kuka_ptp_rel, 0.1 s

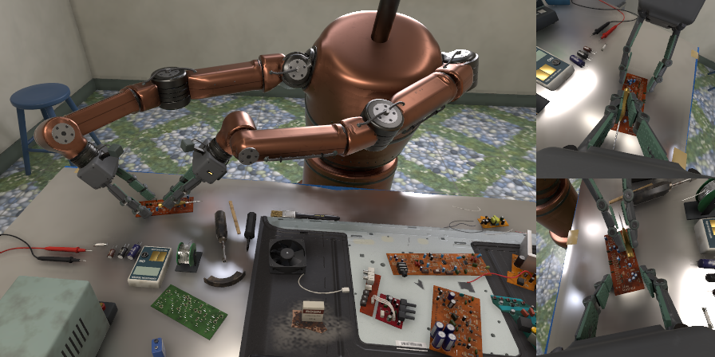R joints 52 88 -27 41 -66 112 -132, 591 -621 24, -13 54 -83, 97 22 0, 62. L joints 115 -17 -55 32 -110 48 -6, 594 -545 45, 19 -69 -70, -96 -27 0, 11. Torso joints 49. Camera 1302 -226 671, -79 -7 -61, -9 100 0

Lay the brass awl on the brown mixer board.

R: GRIP(56.2)
L: GRIP(7.4)
